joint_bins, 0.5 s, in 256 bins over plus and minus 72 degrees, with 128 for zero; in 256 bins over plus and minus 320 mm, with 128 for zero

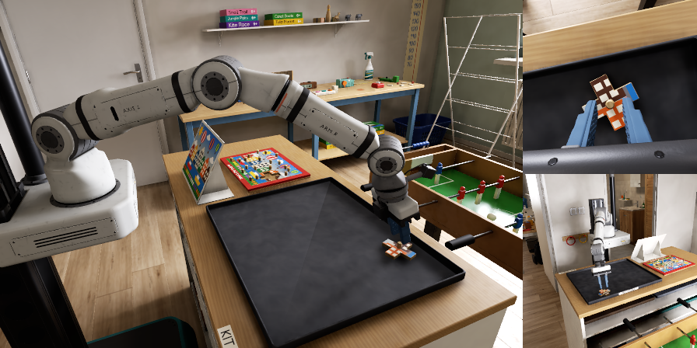R joints 30 69 52 10 43 -30, 756 -367 57, 30 -3 -95, -11 -99 0, 28. Torso joints 552. Base. Camera 235 -861 536, 30 85 -42, 93 -36 -5

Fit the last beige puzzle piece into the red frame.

128 131 126 128 126 127 66 128 128 128 128
